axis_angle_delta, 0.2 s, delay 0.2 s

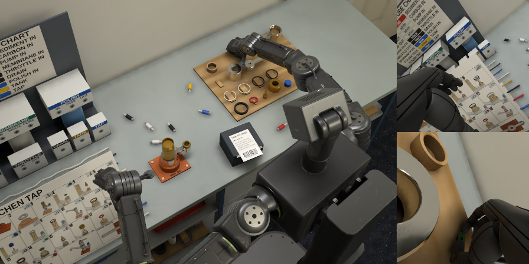R 722 -382 9, 7 -33 -94, 98 21 0, 6, tips 15 26 90, 15 52 91, 5 36 55, -8 33 50, -18 33 45. L 394 410 301, 0 0 -100, -100 0 0, 81, tips 13 10 103, 18 -89 104, 3 -90 105, -11 -90 102, -24 -88 86. Base. Camera -259 667 1597, 42 -36 -83, -65 -76 1

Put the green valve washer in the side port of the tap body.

right position: -0.2 0.5 1.3; gripper: 0.2; thumb: 0.0 0.2 -0.1; index: 0.0 -0.3 -0.1; middle: 0.0 0.1 0.1; ring: 0.0 0.1 0.0; little: 0.0 0.1 -0.1
left position: 0.0 0.0 0.0; rotation: 0.63 -0.69 0.35 0.1
base: 0.0 0.0 0.0
